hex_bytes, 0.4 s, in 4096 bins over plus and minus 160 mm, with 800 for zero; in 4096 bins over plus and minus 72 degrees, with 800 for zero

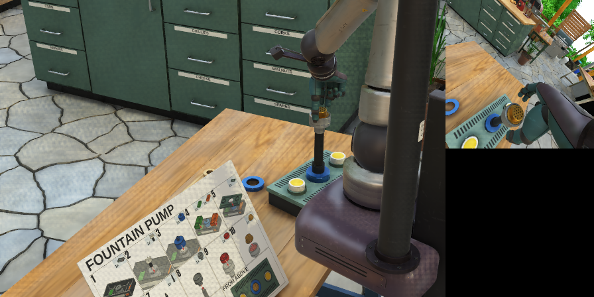R 203 768 1496, -2 100 0, 37 1 93, 74, tips 15 3 124, 24 94 124, 6 90 125, -10 39 65, -21 38 59. Base. Camera 1017, -2 50 86, 100 4 0

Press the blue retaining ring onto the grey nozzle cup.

80080D7D38008008003E6800800800800800800800800800800800800800800800800800800
